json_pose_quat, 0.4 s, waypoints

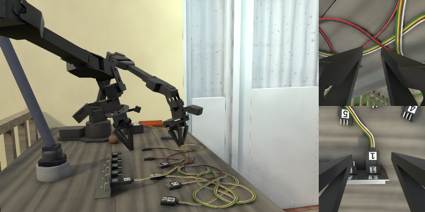R 256 -125 133, 24 4 -97, 15 -99 -1, 47. L 442 164 46, 17 -13 -98, 58 82 0, 22. Camera 310 -795 332, 5 99 -14, 100 -5 -2
{"right": {"position": [0.256, -0.125, 0.133], "rotation": [0.013, -0.989, -0.075, -0.125], "gripper": 0.047}, "left": {"position": [0.442, 0.164, 0.046], "rotation": [0.101, 0.301, 0.948, -0.034], "gripper": 0.022}}

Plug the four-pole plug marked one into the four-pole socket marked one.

{"right": {"rotation": [0.012, -0.989, -0.076, -0.125]}, "left": {"position": [0.444, 0.161, 0.042], "gripper": 0.023}}
